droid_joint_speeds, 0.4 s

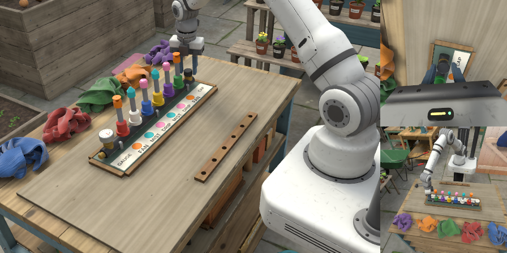R joints 16 48 82 0 50 51, 667 -177 89, 0 0 -100, -92 -39 0, 39. Torso joints 537. Base. Camera -104 746 752, 51 -61 -61, -78 -62 -4

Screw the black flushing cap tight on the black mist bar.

[0.00, 0.00, 0.00, 0.00, 0.00, -0.95, 0.84, 0.000, 0.000, 0.000, 0.000]
